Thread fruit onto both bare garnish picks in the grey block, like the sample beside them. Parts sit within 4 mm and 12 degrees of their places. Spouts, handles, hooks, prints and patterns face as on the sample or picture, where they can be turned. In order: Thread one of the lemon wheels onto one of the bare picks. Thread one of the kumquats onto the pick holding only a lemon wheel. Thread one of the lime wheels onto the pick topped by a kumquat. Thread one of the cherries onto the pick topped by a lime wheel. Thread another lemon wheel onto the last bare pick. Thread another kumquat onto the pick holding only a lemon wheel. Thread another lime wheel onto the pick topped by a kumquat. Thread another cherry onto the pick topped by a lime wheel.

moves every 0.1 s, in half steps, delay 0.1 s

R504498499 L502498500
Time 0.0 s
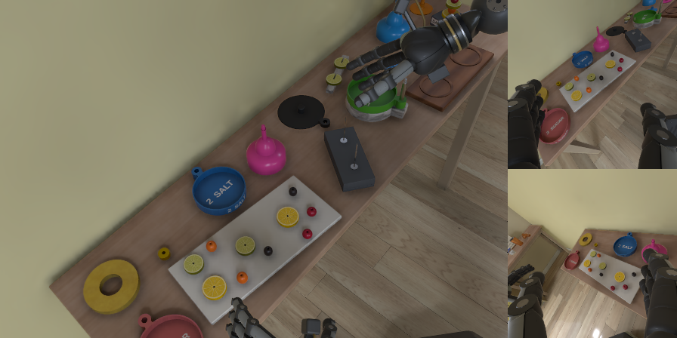C551 R536640404414550488513543589126t500425645i523574647m500574647r477574647e646631460 L498674313482552584595532500126t500576645i523426647m500426647r477426647e564657205

B500504500
B500515500
B500529500
B500541500
B500551500
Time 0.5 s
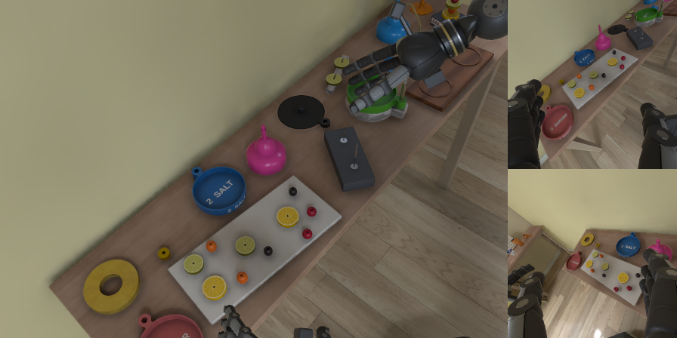C551 R532640399414550488513544589126t500425645i523574647m500574647r477574647e642630456 L493673308482552583595532500126t500576645i523426647m500426647r477426647e560657201

B500556499
B500555499
B500549500
B500539500
B500527500
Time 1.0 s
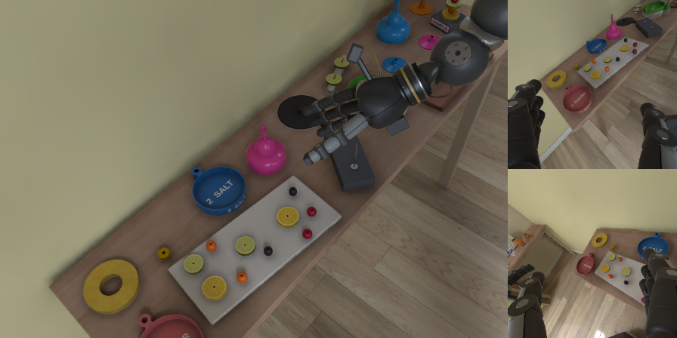C551 R512640374415551488513543590126t500425645i523574647m500574647r477574647e625630433 L474674283483552584595532500126t500576645i523426647m500426647r477426647e542657178

B500512500
hold
hold
hold
hold
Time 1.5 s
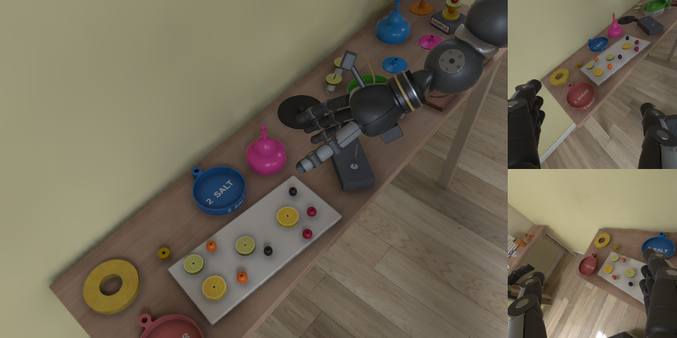C551 R511640372414550488513543589126t500425645i523574647m500574647r477574647e622631427 L472673281482552583595532500126t500576645i523426647m500426647r477426647e538657172

R495498491
hold
hold
hold
hold
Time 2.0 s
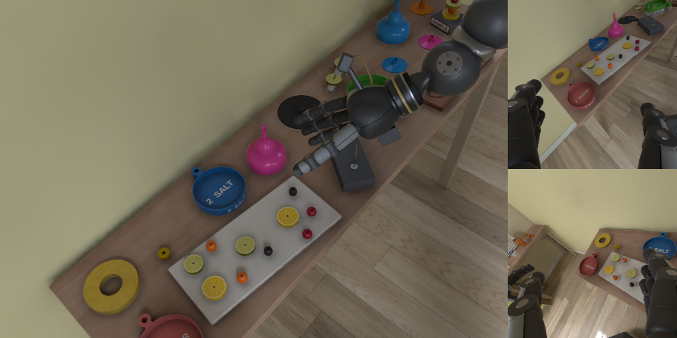C551 R510640371414550488513543589126t500425645i523574647m500574647r477574647e620630427 L471674280482552584595532500126t500576645i523426647m500426647r477426647e538657172

Ri500503499r500503499
Ri500512495r500512495
Ri500518491r500518491
Ri500518490r500518490
Ri500518487r500518487
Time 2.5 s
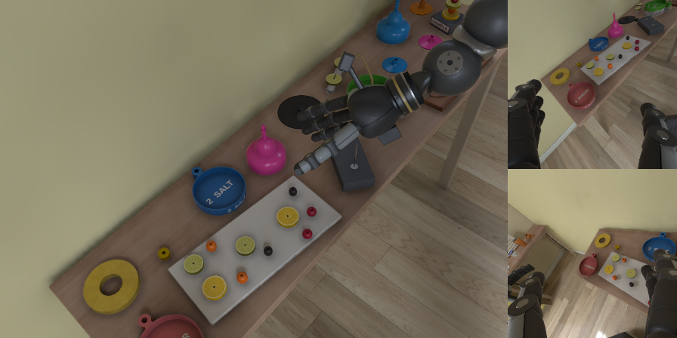C551 R510640371414550488513543589126t500425645i523587641m500574647r477587641e620630427 L471674280482552584595532500126t500576645i523426647m500426647r477426647e538657172

hold
hold
hold
R501510504502502498500t500501500
R499524508501504496500t500504500i500503497m500496500r500503497
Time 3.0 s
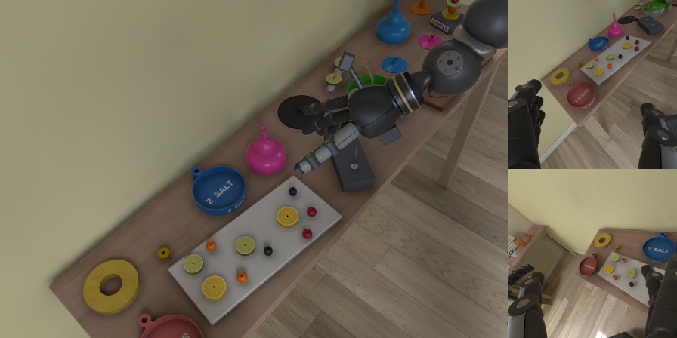C551 R510640371414551488513543589126t500424645i523600632m500574647r477600632e620630427 L472674280482552584595532500126t500576645i523426647m500426647r477426647e538657172

R496548517503506490500t500507500m500493500
R495570525506510485500t500510500m500490500
R494586529507512481500t500511500m500490500
R491596534509514479500t500509500m500490500
R490596532509514479500t500508499m500489499
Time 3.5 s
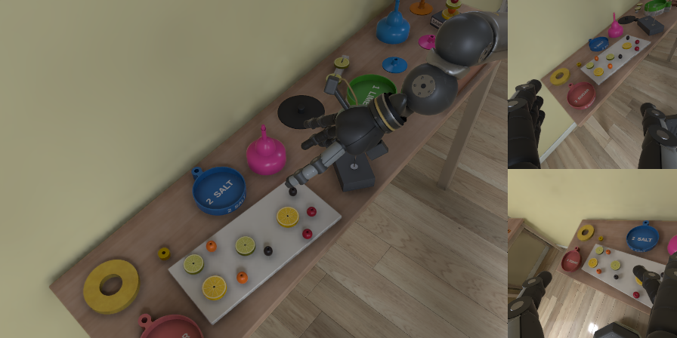C551 R508658377422562498526536590107t500436645i523599632m500561647r477599632e617635426 L472674280482552584595532500126t500576645i523426647m500426647r477426647e538657172

R491600534509514479500t500506499m500489499e473508494
R491598534509514479500t500506500m500489500e471502496
R491598536509514479500t500507500m500490500e466514491
R491602536509514479500t500508500m500494500
R491598534509514481500t500509500m500495500
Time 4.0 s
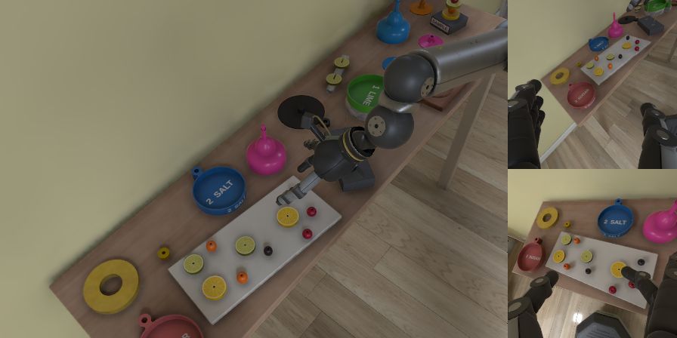C551 R505687387437576513543521588082t500445645i523599632m500545646r477599632e609639424 L472674280482552584595532500126t500576645i523426647m500426647r477426647e538657172

R491598534509514479500t500509500m500495500
R491600534509516479500t500509500m500496500
R490590532507514481500t500499500i500503497m500496500r500503497
R492576527506510485500t500499500i500501499m500495500r500501499
R495556519505508489500i500504497m500500501r500504497
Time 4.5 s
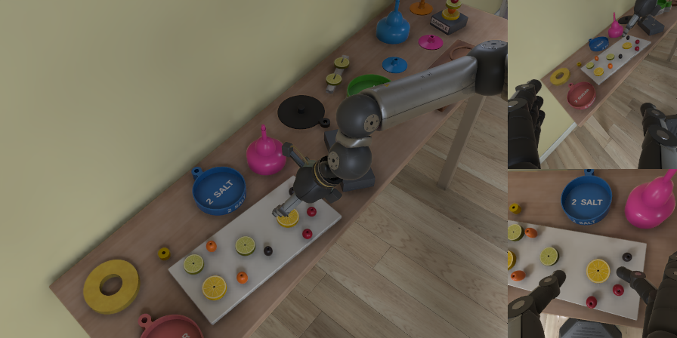C551 R502713396455585526556504582068t500454645i523599632m500540646r477599633e598647418 L471674280482552584595532500126t500576645i523426647m500426647r477426647e538656172

R500532512505506493500t500504499m500501500
R503514506
Rt500504500
Rt500502500i500499500m500496500r500499500
Rt500502500i500500499m500501500r500500499
Ri500501499m500501500r500501499
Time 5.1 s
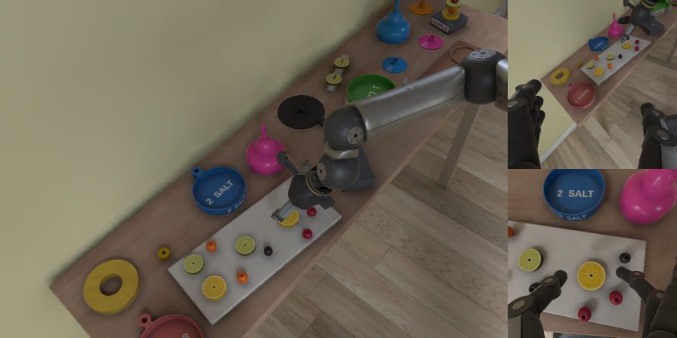C551 R501720398460586530559500581064t500457645i523602630m500539647r477602630e594649416 L472674280482552584595532500126t500576645i523426647m500426647r477426647e538657172

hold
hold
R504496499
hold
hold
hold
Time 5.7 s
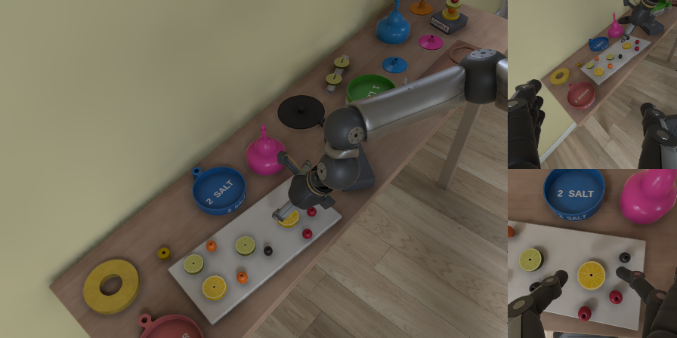C551 R501720398460586530559500581064t500458645i523603629m500540647r477603629e594649416 L471674280482552584595532500126t500576645i523426647m500426647r477426647e538656172

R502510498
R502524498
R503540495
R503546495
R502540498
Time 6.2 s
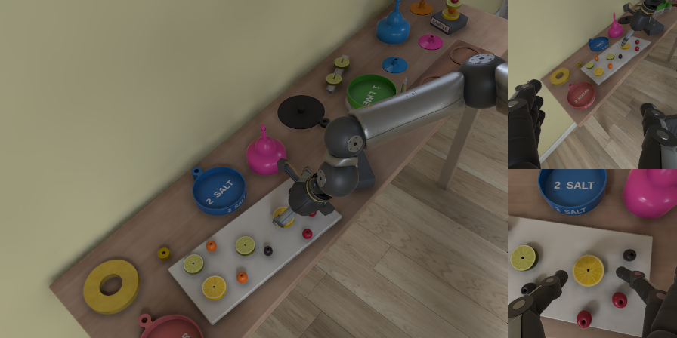C551 R501726398460587530559500581064t500458645i523603629m500540647r477603629e594651415 L471674280482552584595532500126t500576645i523426647m500426647r477426647e538656172

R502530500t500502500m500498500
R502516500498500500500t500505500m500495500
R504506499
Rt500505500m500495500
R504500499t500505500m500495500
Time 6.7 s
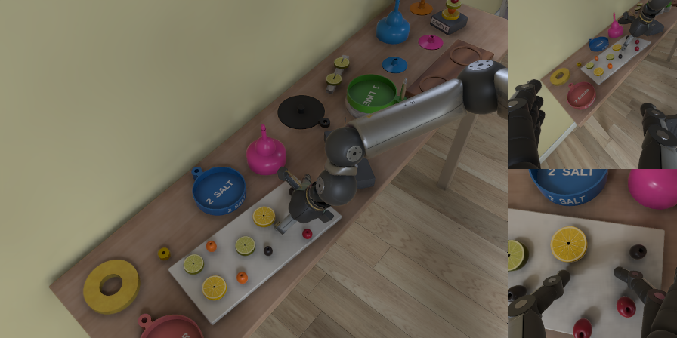C551 R501732397460587529559500581057t500461645i523603629m500536647r477603629e595654414 L471674280482552584595532500126t500576645i523426647m500426647r477426647e538656172

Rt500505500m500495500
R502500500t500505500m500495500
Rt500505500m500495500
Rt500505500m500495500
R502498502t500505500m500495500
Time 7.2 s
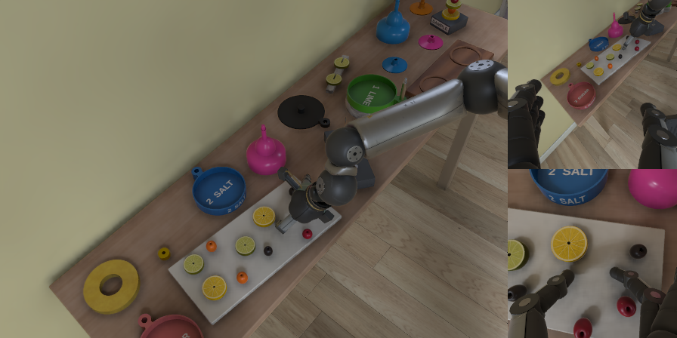C551 R501732397460587529559500581045t500467645i523603629m500530647r477603629e595654414 L472674280482552584595532500126t500576645i523426647m500426647r477426647e538656172

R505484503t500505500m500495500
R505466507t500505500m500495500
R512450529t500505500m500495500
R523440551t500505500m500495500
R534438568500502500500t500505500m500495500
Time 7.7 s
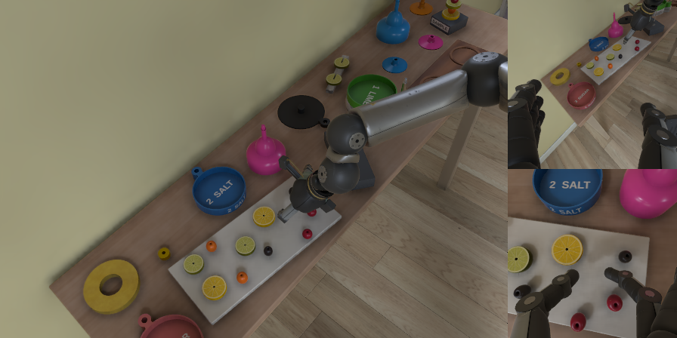C551 R503724402460587529559500581031t500474645i523603629m500523647r477603629e596651416 L471674280483552584595532500126t500576645i523426647m500426647r477426647e538656172

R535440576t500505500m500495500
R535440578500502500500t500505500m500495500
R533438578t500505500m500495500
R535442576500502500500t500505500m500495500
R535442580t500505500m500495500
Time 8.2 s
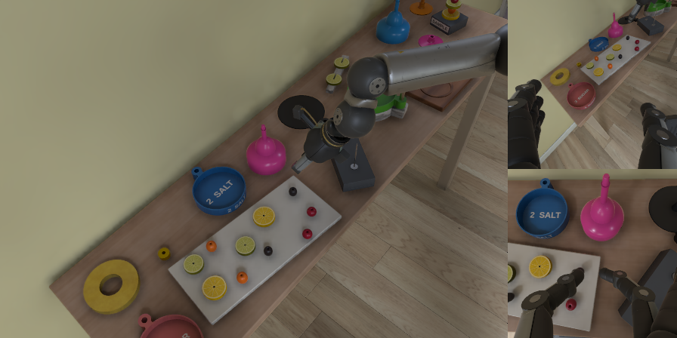C551 R512708423460587530561500580017t500480645i523603629m500516647r477603629e609641423 L472674280482552584595532500126t500576645i523426647m500426647r477426647e538657172

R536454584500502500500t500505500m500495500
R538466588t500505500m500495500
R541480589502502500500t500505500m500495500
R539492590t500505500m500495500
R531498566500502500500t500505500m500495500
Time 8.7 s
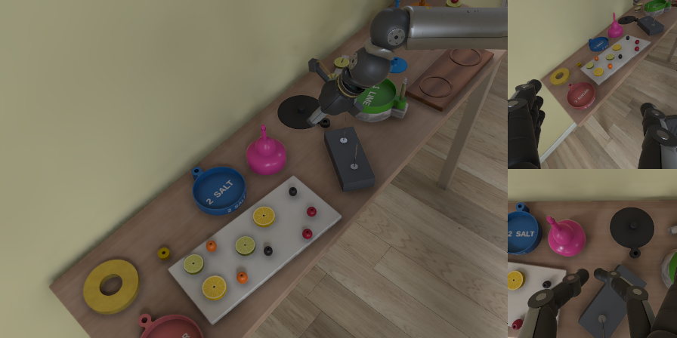C551 R521699446461587531562500579004t500487645i523603629m500509647r477603629e622634427 L472674280482552584595532500126t500576645i523426647m500426647r477426647e538656172

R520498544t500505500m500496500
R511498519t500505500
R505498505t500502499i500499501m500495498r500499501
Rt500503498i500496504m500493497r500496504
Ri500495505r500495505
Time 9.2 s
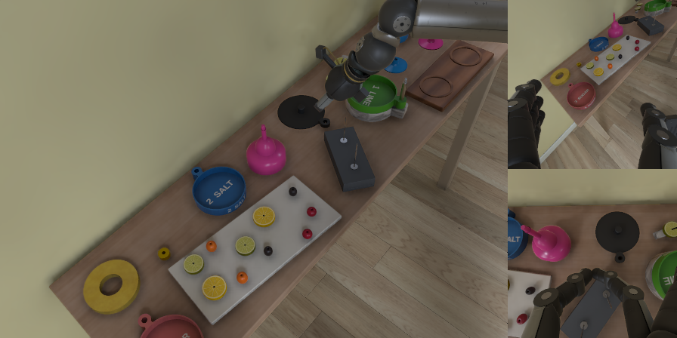C551 R525699455461587531562500578000t500491645i523603629m500506647r477603629e627633427 L472674280482552584595532500126t500576645i523426647m500426647r477426647e538656172

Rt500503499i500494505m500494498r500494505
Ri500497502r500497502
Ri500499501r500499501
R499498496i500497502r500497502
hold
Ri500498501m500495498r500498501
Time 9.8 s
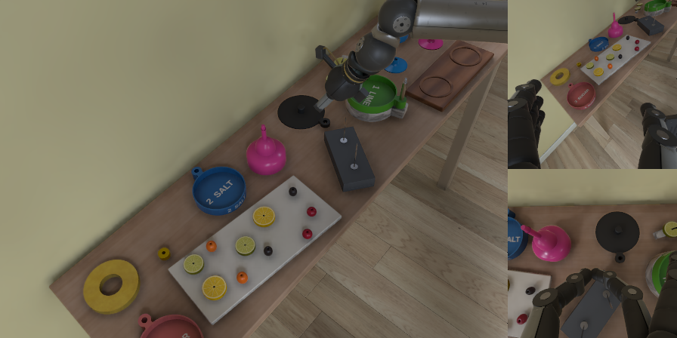C551 R525699455461587531563500578000t500491645i523597634m500505647r477597634e627633427 L472674280482552584595532500126t500576645i523426647m500426647r477426647e538656172

Rt500503499i500498501r500498501
Rm500496498
R499502494500498500500t500499499i500500501m500499498r500500501
R492504483500494500500t500486501i500504497m500514501r500504497
R477510463500488500500t500476501i500508494m500530501r500508494
R462518443502482500500t500469500i500508493m500533500r500508493
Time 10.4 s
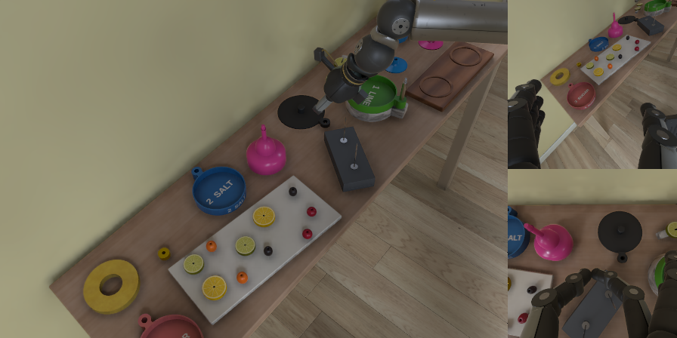C551 R523699453461587530561500579001t500488645i523595636m500507647r477595636e626633427 L472674280482552584595532500126t500576645i523426647m500426647r477426647e538656172

R454524430502478498500t500477499m500524499
R449526422502476498500m500512499
R447526421500474500500t500494499m500504499
R447526421500474500500i500502498r500502498
R449524422500476500500
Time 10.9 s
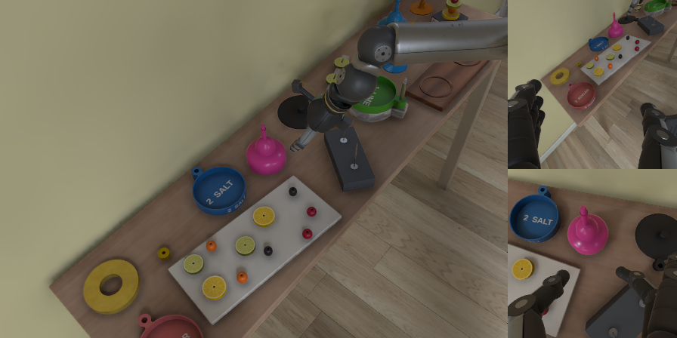C551 R510706434456587522543499590062t500459645i523599633m500540647r477599633e616638426 L471674280482552584595532500126t500576645i523426647m500426647r477426647e538656172

R449524422500476500500
R449524424502474500500i500502498r500502498
R447526421502474500500
R449528424500476500500i500505495
R454534430500478500500i500506495r500503498e449510479
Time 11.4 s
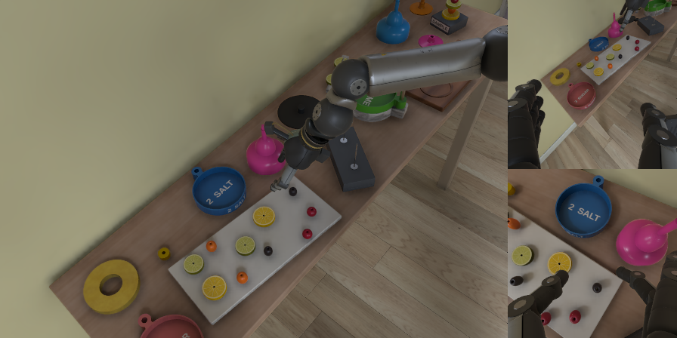C551 R495713412453587512521497598063t500458645i523597634m500540646r477597634e602642421 L472674280482552584595532500126t500576645i523426647m500426647r477426647e538656172

R467534448500482500500e458494486
R484530472500490500500i500503497r500504497e471486492
R496522488i500502498r500505496e488490498
hold
hold
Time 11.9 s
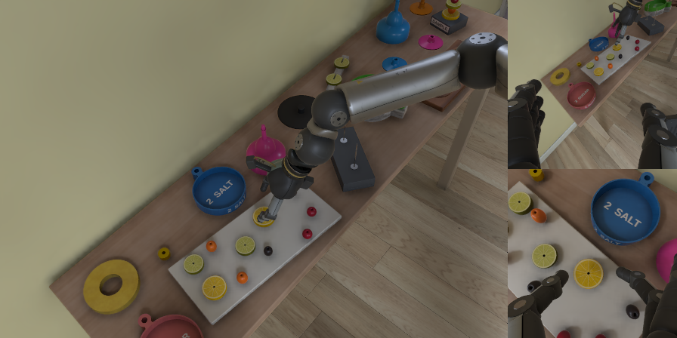C551 R487722400452588506507497600063t500458645i523601631m500540646r477600631e592642418 L471674280482552584595532500126t500576645i523426647m500426647r477426647e538657172

R502498502i500501499
hold
hold
hold
hold
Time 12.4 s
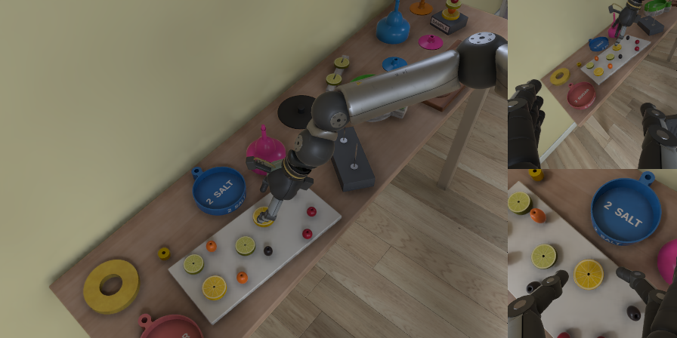C551 R487722400452587506508497600063t500458645i523602629m500540646r477603629e592642418 L471674280482552584595532500126t500576645i523426647m500426647r477426647e538657172

R506498501
hold
hold
hold
R501506494
R499516490e489498495
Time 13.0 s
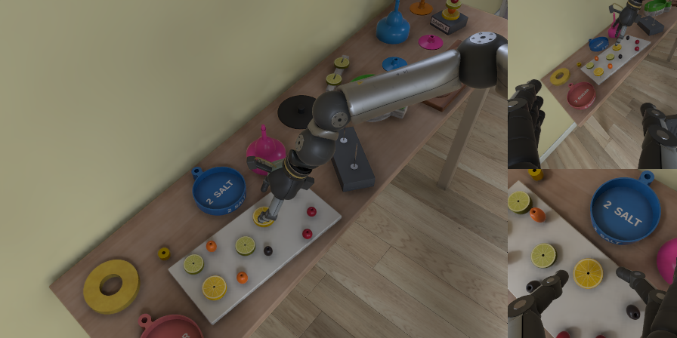C551 R487722400452587506508497600063t500458645i523603629m500540646r477603629e593642418 L471674280482552584595532500126t500576645i523426647m500426647r477426647e538657172

R501530492e487494496
R499538496e485496494
R502536500e489498495
R502524502t500502500m500498500e492496497
R504514499t500505500m500495500e492496497
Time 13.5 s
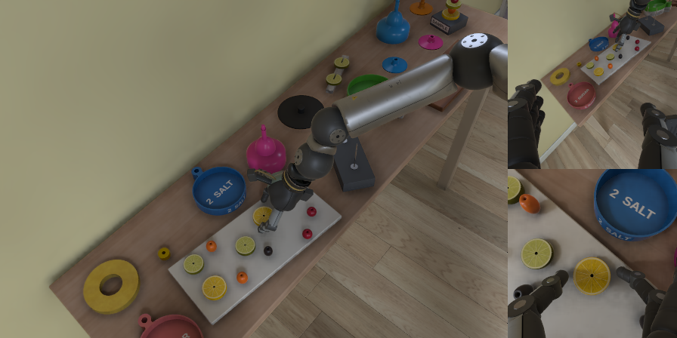C551 R487731399452587506508497600063t500458645i523603629m500540646r477603629e590641417 L471674280482552584595532500126t500576645i523426647m500426647r477426647e538657172

R504506499e494494499
Rt500505500m500495500
Rt500505500m500495500
Rt500505500m500495500
Rt500505500m500495500
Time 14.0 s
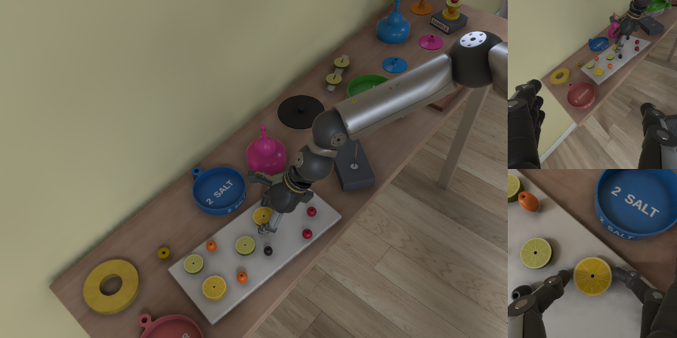C551 R487732398451587505507498600054t500461645i523603629m500533647r477603629e589640417 L472674280482552584595532500126t500576645i523426647m500426647r477426647e538657172

Rt500505500m500495500
Rt500505500m500495500
Rt500502500m500498500
R505502503t500503499i500496503m500497499r500497503
R505498503t500504499i500494505m500496499r500496504e492488499
R505486503e490474501
R505472505t500504500i500496503r500497502e497474505
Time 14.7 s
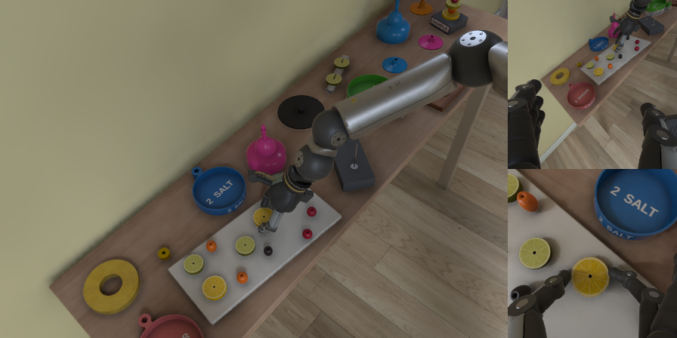C551 R487732399452587506508498600048t500463645i523599632m500529647r477601631e588639417 L471674280482552584595532500126t500576645i523426647m500426647r477426647e538657172

R517454522500506500500i500496503r500498502e516472514
R532446542500514500500r500497502e533472522
R543444561500518500500i500497502r500496503e542466525
R546446568500520500500r500497502e543468522
R546444572500522500500m500496499r500497502
